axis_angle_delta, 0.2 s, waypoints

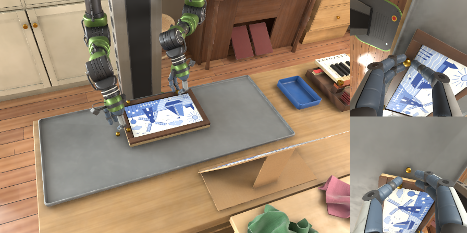R 502 -249 838, -5 -2 -100, -94 -34 5, 26, tips 0 -22 145, 12 21 147, -12 21 146. L 371 52 815, -5 -2 -100, 94 34 -5, 10, tips 0 14 145, 12 -14 146, -12 -14 146. Base. Camera 1275 -333 1704, -63 26 -73, 35 94 4

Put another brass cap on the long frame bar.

right position: 0.0 0.0 0.0; gripper: 2.6; thumb: 0.0 0.0 0.0; index: 0.0 0.0 0.0; middle: 0.0 0.0 0.0
left position: -0.1 0.0 0.7; gripper: 2.0; thumb: 0.0 0.6 0.0; index: 0.0 -0.5 0.0; middle: 0.0 -0.5 0.0
base: 0.0 0.0 0.0
